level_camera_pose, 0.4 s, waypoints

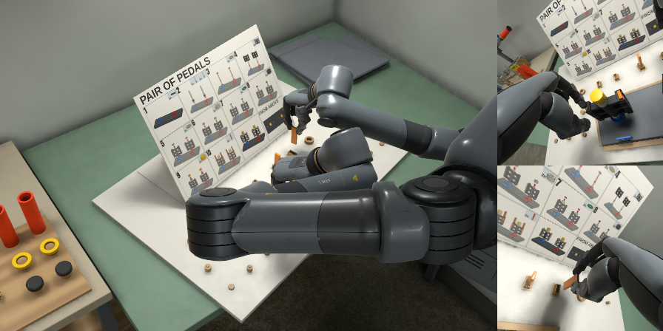R 124 931 1076, 0 100 0, -54 0 84, 2, tips 16 33 123, 25 60 125, 6 44 64, -13 41 57. L 95 894 811, -2 100 1, 91 2 -42, 8, tips 16 -29 123, 25 -63 125, 6 -43 74, -13 -40 67. Base. Camera 1045, 0 71 71, 100 0 0
R531733519500600500446500584002t500500500i500500500m500500500r500500500 L524724453498600501591502458008t500500500i500500500m500500500r500500500 B500500500

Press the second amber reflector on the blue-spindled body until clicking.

R531731519500600500446500584000t502508498i499493498m500501499 L524722453499600500591501458010i500498500m500500501r500500499
